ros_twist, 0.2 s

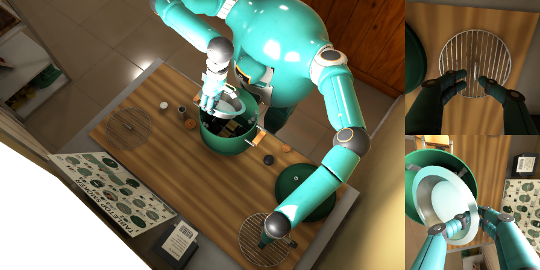R 412 44 1190, 23 3 -97, 96 14 23, 0, tips 0 -7 145, 12 6 146, -12 6 146. L 553 431 938, 0 0 -100, 100 9 0, 20, tips 0 19 146, 12 -18 147, -12 -18 147. Base. Camera 769 423 2087, -27 -34 -90, -69 72 -6

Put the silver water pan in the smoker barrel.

right_twist: {linear: {x: -0.063, y: 0.055, z: -0.149}, angular: {x: 0.07, y: 0.01, z: -0.18}}
right_gripper: {position: 0.000}
right_thumb: {thumb_x: 0.000, thumb_y: 0.000, thumb_z: 0.000}
right_index: {index_x: 0.000, index_y: 0.000, index_z: 0.000}
right_middle: {middle_x: 0.000, middle_y: 0.000, middle_z: 0.000}
left_twist: {linear: {x: 0.000, y: 0.000, z: 0.000}, angular: {x: 0.00, y: 0.00, z: 0.00}}
left_gripper: {position: 0.020}
left_thumb: {thumb_x: 0.000, thumb_y: 0.000, thumb_z: 0.000}
left_index: {index_x: 0.000, index_y: 0.000, index_z: 0.000}
left_middle: {middle_x: 0.000, middle_y: 0.000, middle_z: 0.000}
cmd_vel: {linear: {x: 0.000, y: 0.000}, angular: {z: 0.00}}
